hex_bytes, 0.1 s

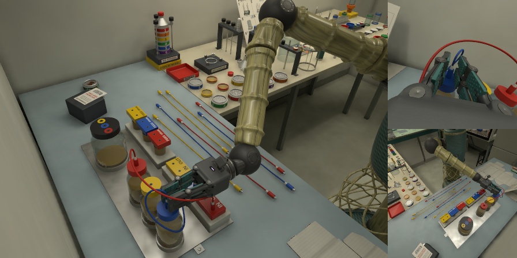R -47 554 432, -83 0 -56, -56 -2 83, 20. Camera 737, 1 63 78, 100 -1 0

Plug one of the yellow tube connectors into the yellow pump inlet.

82E8017B5800800800C48
